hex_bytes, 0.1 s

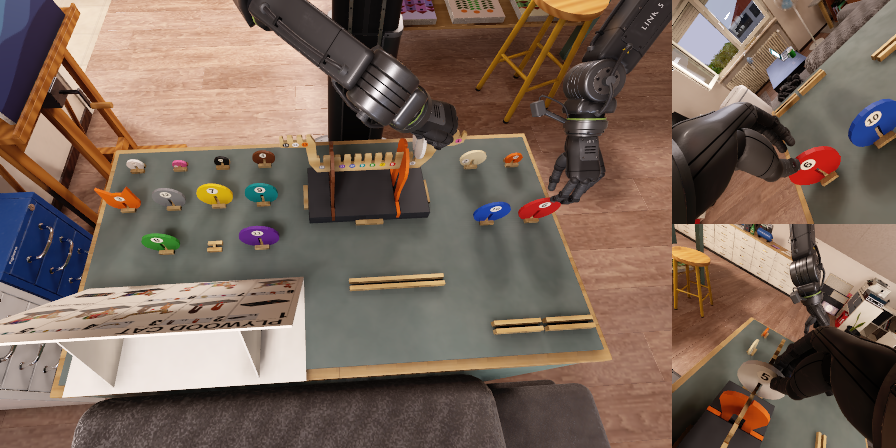R 160 480 424, 2 96 29, 100 -4 7, 1, tips 13 32 105, 21 46 106, 6 46 106, -8 35 47, -18 35 42. L 437 592 380, 1 99 -12, -5 12 99, 15, tips 13 -25 105, 20 -53 105, 6 -53 105, -8 -33 55, -18 -33 50. Base. Camera 710, 1 89 46, 100 -1 0

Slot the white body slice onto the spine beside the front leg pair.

7F3803820800800800FFF800800800800800800800800800800800800800800800800800800800800800CEE800800800800800800800800800800800800800800800800800800
